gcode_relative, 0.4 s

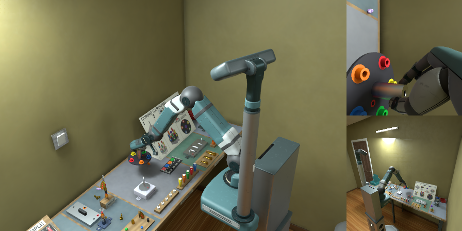R 689 19 183, 38 -44 -82, 76 65 0, 12, tips 16 28 124, 16 65 125, 6 45 63. Base. Camera -490 1045 1317, 57 -65 -51, -77 -64 -4

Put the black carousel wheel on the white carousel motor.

G91 G1 X-93.0 Y-1.8 Z9.8 A0.3 B0.1 C0.2 S0.0
M100 (thumb) 0.9 1.0 -0.2
